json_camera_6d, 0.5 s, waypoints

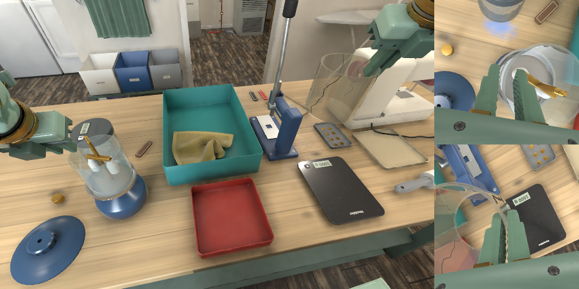R 319 -152 412, 4 35 93, 100 5 -7, 5. L -328 7 435, -10 29 95, 98 -15 15, 17. Base. Head -14 46. Camera 553, 0 -70 -72
{"right": {"position": [0.319, -0.152, 0.412], "rotation": [0.070, -0.934, 0.351, 0.997, 0.050, -0.066], "gripper": 0.005}, "left": {"position": [-0.328, 0.007, 0.435], "rotation": [-0.186, -0.944, 0.273, 0.978, -0.150, 0.147], "gripper": 0.017}, "base": [0.000, 0.000, 0.000], "head": [-0.249, 0.800]}

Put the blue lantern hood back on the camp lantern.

{"right": {"position": [0.319, -0.153, 0.411], "rotation": [0.071, -0.934, 0.350, 0.997, 0.052, -0.063], "gripper": 0.000}, "left": {"position": [-0.387, 0.043, 0.369], "rotation": [-0.423, -0.818, 0.389, 0.896, -0.316, 0.311], "gripper": 0.017}, "base": [0.000, 0.000, 0.000], "head": [-0.249, 0.800]}
